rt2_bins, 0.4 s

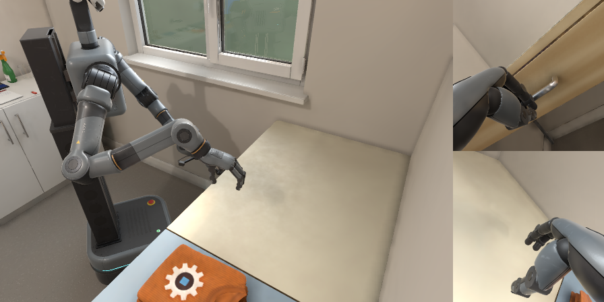R 383 -579 274, 8 -5 -100, 86 -50 10, 68, tips 17 4 124, 27 89 125, 6 89 125, -16 89 121. L 478 -272 41, 43 -44 -78, -54 57 -62, 0, tips 17 -40 123, 24 -51 124, 6 -48 123, -13 -51 121. Base. Camera 121 -1280 911, 29 77 -57, 93 -36 -2

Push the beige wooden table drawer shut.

0 128 128 128 128 128 128 74 128 128 128 128 128 128 128 128 128 128 128 128 133 122 128 128 128 128 255 128 128 128 128 128 128 128 128 128 128 128 128 128 128 128
